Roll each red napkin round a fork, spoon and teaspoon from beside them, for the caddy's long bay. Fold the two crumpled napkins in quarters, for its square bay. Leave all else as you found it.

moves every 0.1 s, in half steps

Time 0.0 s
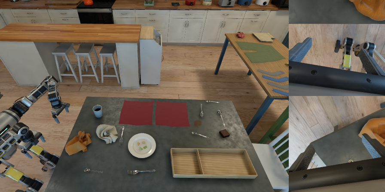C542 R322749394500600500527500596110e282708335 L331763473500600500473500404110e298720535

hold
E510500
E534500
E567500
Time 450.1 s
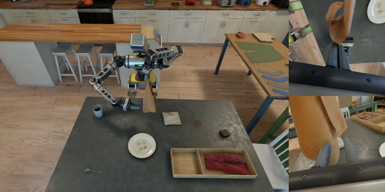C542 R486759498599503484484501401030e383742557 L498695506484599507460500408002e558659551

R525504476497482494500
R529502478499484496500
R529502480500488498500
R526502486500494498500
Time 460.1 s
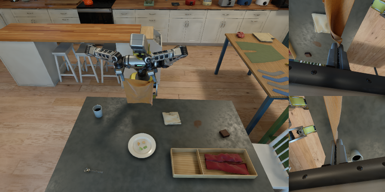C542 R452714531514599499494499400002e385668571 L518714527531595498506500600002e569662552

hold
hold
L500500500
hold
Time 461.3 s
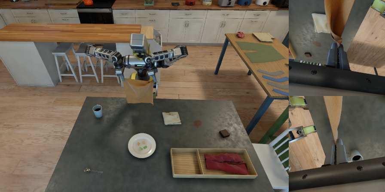C542 R452714531514599499494499400002e385668571 L518714527531595498506500600002e569662552

hold
hold
hold
hold
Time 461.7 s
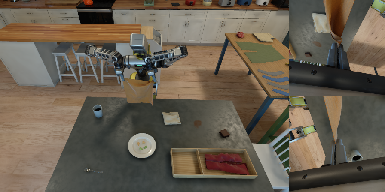C542 R452714531514599499494499400002e385668571 L518714527531595498506500600002e569662552

hold
hold
hold
hold
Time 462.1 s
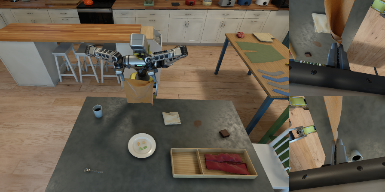C542 R452714531514599499494499400002e385668571 L518714527531595498506500600002e569662552

L500500500503496504500
L500500500505490507500
R500502500 L500502500508482513500
R498502502 L500502500510476515500
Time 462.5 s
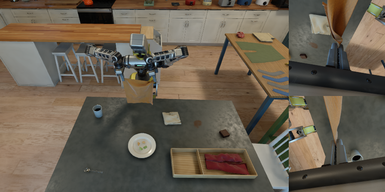C542 R452714531514599498494499400002e385668571 L518714527525597504498496600002e571664552

R498502502 L500502502512476516500
R498502500 L498502502512476516500
R498504500 L498502500512476516500
R496504503 L498504500512476516500e523512503
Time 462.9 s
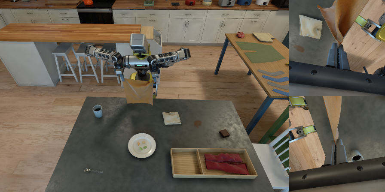C542 R452715531514599499494499400002e384669571 L518714527511598517481486597002e575667551

L498504502511474519500
R498502502 L498502502511474519500
R498504500 L498502502512476516500
R496504501 L498504502512476516500
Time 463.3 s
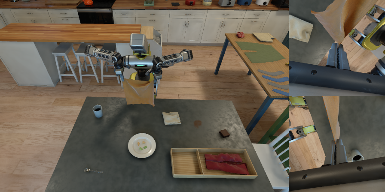C542 R451716531514599498494499400002e383669572 L517715527494596526465474590002e581670552

R496504503 L498504502512476516500
R498504502500500502500 L498502502512476516500
R498504502 L498502502513474518500e528514512
R498504502 L498504502511474519500
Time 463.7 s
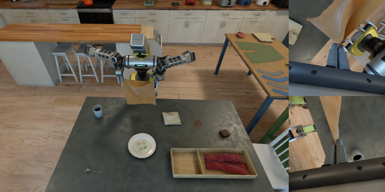C542 R451716532514599499494500400002e383669572 L517716528479592532455462581002e587674553

R498504502 L496502503510476517500
R496504501 L496502503512476516500
R496504501 L498504500512476516500
R498504502 L498504502513476518500
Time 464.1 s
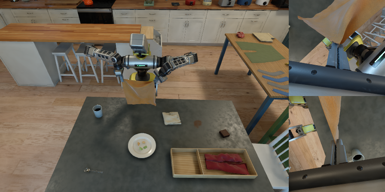C542 R450717532514599499494500400002e382670572 L516716528458584534446447565002e593679556

R498502502 L498502502513474518500
R498502502 L498502502512474516500e533536516
R496504503 L498504502510476517500
L498504500510476517500
